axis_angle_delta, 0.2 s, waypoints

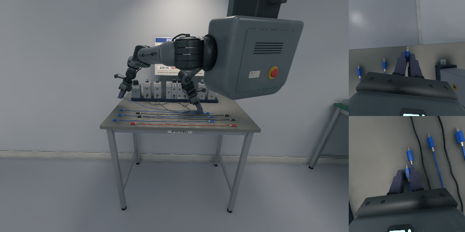R 413 -81 21, -25 -43 -87, -86 51 0, 21. L 728 440 87, 31 40 -86, 79 -61 0, 13. Base. Camera -524 539 504, 82 -36 -44, -39 -92 2

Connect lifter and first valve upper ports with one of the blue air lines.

right position: -0.1 0.0 0.0; gripper: 0.0
left position: 0.0 0.0 0.0; gripper: 0.0
base: 0.0 0.0 0.0
